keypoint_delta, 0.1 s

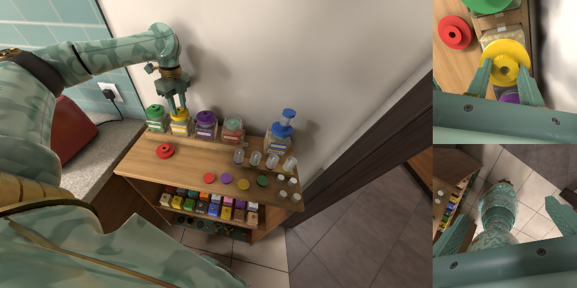R 404 139 -38, 1 100 0, 55 -1 -83, 110. L -143 319 468, -1 100 -1, 59 1 81, 36. Base. Head 27 48. Camera 463, 0 74 67, 100 0 0

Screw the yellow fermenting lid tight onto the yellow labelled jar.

R500500500 L499500500502501493502501509 B500500500 E500500
